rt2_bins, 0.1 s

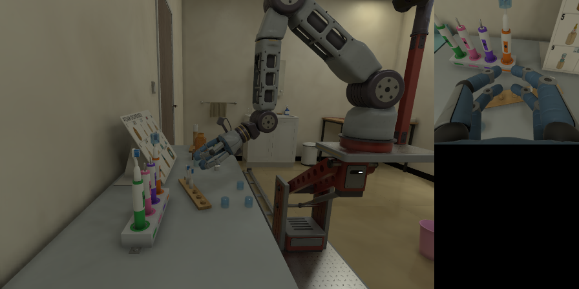R 278 -585 136, 17 -84 -51, -98 -19 0, 14, tips 19 -15 147, 18 15 146, -18 15 146, -18 -15 147. Camera 1013 -575 347, -98 6 -21, 5 100 2

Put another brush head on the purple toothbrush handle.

0 114 127 120 127 128 130 226 128 128 128 128 128 128 128 128 128 128 128 128
